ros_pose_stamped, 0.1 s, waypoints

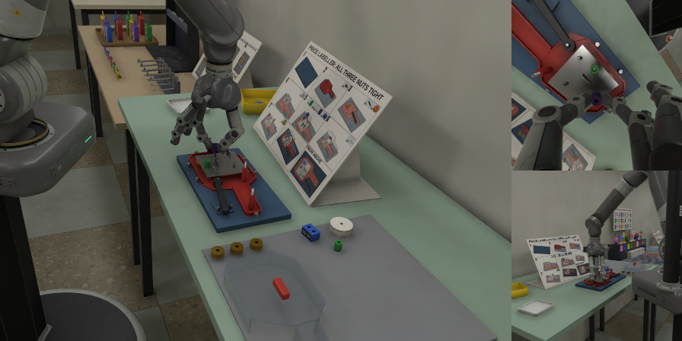R 436 204 936, 0 0 -100, -96 28 0, 13, tips 0 -20 175, 30 94 176, 0 16 178, -30 96 176. Base. Camera 608 -770 1450, -6 86 -51, 99 12 9
pose: {position: {x: 0.4363, y: 0.2045, z: 0.9358}, orientation: {x: 0.602, y: -0.799, z: -0.001, w: 0.000}}
gripper: {position: 0.0129}
thumb: {thumb_x: 0.0000, thumb_y: -0.0200, thumb_z: 0.1754}
index: {index_x: 0.0303, index_y: 0.0944, index_z: 0.1761}
middle: {middle_x: 0.0000, middle_y: 0.0162, middle_z: 0.1780}
ring: {ring_x: -0.0303, ring_y: 0.0961, ring_z: 0.1761}
base: {forward: 0.0000, left: 0.0000, turn_left: 0.000}

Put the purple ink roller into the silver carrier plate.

pose: {position: {x: 0.4366, y: 0.2040, z: 0.9217}, orientation: {x: 0.601, y: -0.799, z: -0.001, w: 0.000}}
gripper: {position: 0.0007}
thumb: {thumb_x: 0.0000, thumb_y: -0.0114, thumb_z: 0.1722}
index: {index_x: 0.0303, index_y: 0.0943, index_z: 0.1762}
middle: {middle_x: 0.0000, middle_y: 0.0022, middle_z: 0.1725}
ring: {ring_x: -0.0303, ring_y: 0.0969, ring_z: 0.1757}
